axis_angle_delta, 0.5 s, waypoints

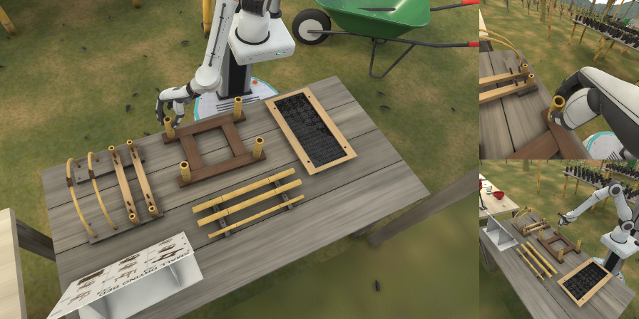R 425 -496 120, 25 -27 -93, -71 -71 2, 24, tips 21 43 176, 33 88 178, 8 87 178, -14 61 79, -31 59 72. Base. Camera 1233 -508 1189, -45 20 -87, 31 95 6

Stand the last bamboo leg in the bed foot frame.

position: 0.0 0.0 0.2; rotation: 0.99 -0.15 0.05 1.0; gripper: 2.6; thumb: 0.0 -0.1 0.0; index: 0.0 0.1 0.0; middle: 0.0 0.2 0.0; ring: 0.0 0.0 0.0; little: 0.1 0.0 0.0
base: 0.0 0.0 0.0
